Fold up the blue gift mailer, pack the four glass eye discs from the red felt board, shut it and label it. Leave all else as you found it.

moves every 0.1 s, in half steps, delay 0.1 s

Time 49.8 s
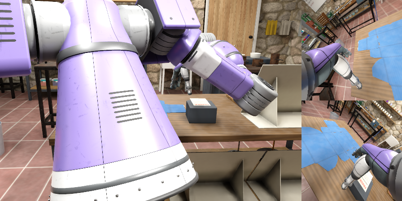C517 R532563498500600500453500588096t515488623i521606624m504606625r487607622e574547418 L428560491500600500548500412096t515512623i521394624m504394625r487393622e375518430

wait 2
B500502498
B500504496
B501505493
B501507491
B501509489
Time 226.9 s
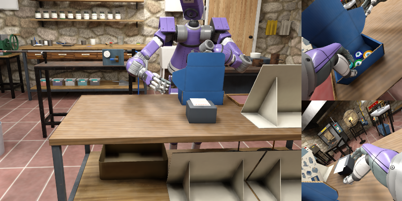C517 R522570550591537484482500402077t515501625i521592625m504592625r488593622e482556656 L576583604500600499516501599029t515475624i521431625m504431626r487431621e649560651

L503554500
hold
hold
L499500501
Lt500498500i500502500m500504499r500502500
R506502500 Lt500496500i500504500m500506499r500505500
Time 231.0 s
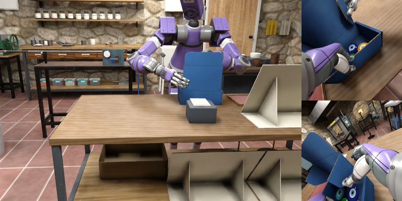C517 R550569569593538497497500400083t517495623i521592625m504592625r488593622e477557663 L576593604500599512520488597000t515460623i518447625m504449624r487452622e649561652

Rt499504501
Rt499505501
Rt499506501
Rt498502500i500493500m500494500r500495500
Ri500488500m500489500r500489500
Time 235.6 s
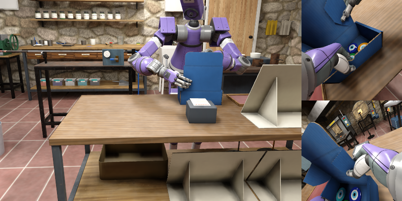C517 R552571569593538496496500400007t515525625i522546624m504546626r487549622e478558663 L576593604499599512520489597000t515460623i520447625m504449624r487453621e649561652

hold
Ri500499500
hold
hold
R501500501t500501500 L503508500t499485495i500508497m500503499r501502499
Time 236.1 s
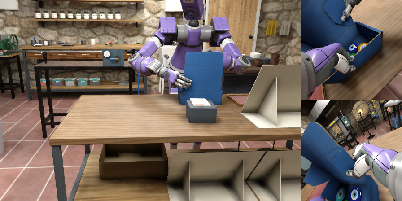C517 R553571569593538496496499400007t515525625i521546624m504546626r487549622e478558663 L576593604499599512520489597000t515460623i520447625m504449624r487453621e649561652

R501500504501502499500t500501500i500501500 L501504501t500499500i500501500m500501500r500501500
R501500507t500499500i500502500m500501500r500501500 L501500501t500501500i500499500m500499500r500499500
R500498508500502500500t500498500i500503501m500502500r500502500 L501494501t500501500i500498500m500498500r500498500
R499498510t500497500i500505501m500503500r500503500 L501466501t500501499i500498499m500497499r500497500
R497498511500502500500t501497500i500508502m500503500r500504500 L500436500t500502500i500497500m500497500r500497500
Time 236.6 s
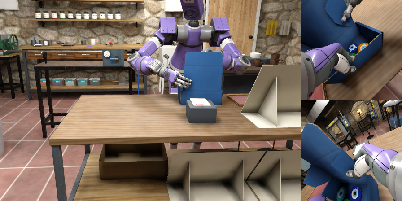C517 R552571570593537495495500400012t514522625i521548625m504549626r487550622e476558664 L576591604500599512520488597003t516463624i520445625m504447624r487450621e648560651

R497498511500502500500t501494500i501517500m500510499r500511500 L499422501t499509500i500491500m500490501r500489500e496466473
R497498511500502500500t501490499i501527498m500519500r500521500 L500424503497500503500t499516500i500486500m500485501r500485500e499466476
R497500511500502500500t501487499i500525498m500523499r500517500 L500416500480506511500t500519500i500483500m500482501r500482500
R496500513t501489499i500514500 L500408497462512518500t500518500i501483500m500481500r501482500
R496500513500502500500i500503501m500507499r500506500 L501406496450514524500t500511500i501487500m500486500
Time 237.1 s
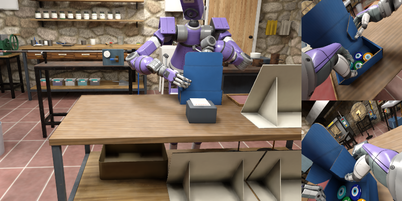C517 R552571574592538494493500400052t515507624i521576624m504573625r487571622e474557667 L575568604493600498524504597043t515483624i520425625m504426625r487430621e651554647

R493498510t501498499m500501500 L499410493449514525500r501488500
R482500507t500501500 L497414491450514524500r500493500
R470500504t500502500 L497416489449514525500e541500524
R456502501t500504501 L497418486448514527500e539504529
R449500500t500505501 L497420483449514525500e532510530
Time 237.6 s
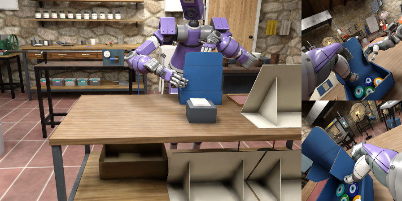C517 R545570575592537493492500400053t515507624i521575625m504574625r487575622e471556670 L574545600468584456529552580056t515489624i521418625m504418625r488418621e662554653

R435500500 L496420473449514525500e522514528
R428496495t500504500 L495422463449514525500e513516524
R445480467497492503500t500504500 L492424455449514525500
R476464433491484506500t500505500 L493430450449514525500
R513460417490482507500t500505500 L495446446449514525500
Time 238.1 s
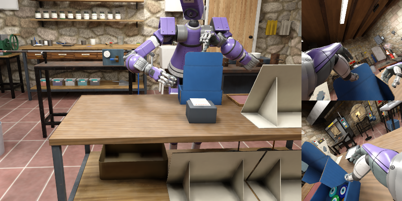C517 R531566568592539497498497400046t515513624i521575625m504574625r487575622e473555667 L571522589446548431522587544056t515489624i521418625m504418625r487418621e664558658

R540464421491482508500t500505500 L496460445449514525500
R561472442491480508500t499504500 L493478445456512521500
R572480468489478508500 L490494442467508515500
R585486495490480507500 L486506435482504510500
R586492513493486507500t500501500e520500483 L486510435
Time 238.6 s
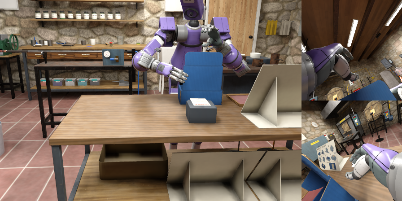C517 R545560556589545510516489402041t515519624i521575625m504574625r487575622e486552649 L569515576434515426510599512056t515489624i521418625m504418625r487418621e652567659

R556496514496492504500e507500496 L492506458
R521498507
R501498501
hold
hold
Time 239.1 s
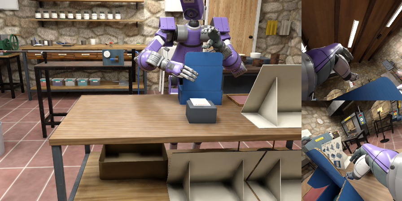C517 R555559559587547513521487403041t515519624i521575625m504574625r487575622e490552647 L568516569434514426509599510056t515489624i521418625m504418625r487418621e646567656

hold
L500518503
L500532506500502500500
L500532508
L500520514500502500500
L500514523
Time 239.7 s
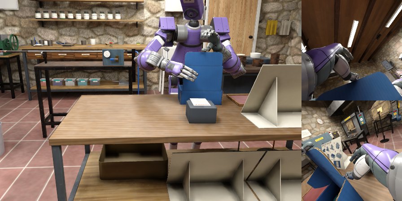C517 R555559559587547513521487403041t515519624i521575625m504574625r487575622e490552647 L568521570434513426509599510053t515486624i521418625m504418625r487418621e645570659

L500512528
L500512534t501506501
R500500500 L500516540t501508501
R500500506 L500524540t501510501
R500500514499502501500 L500532540t502512500
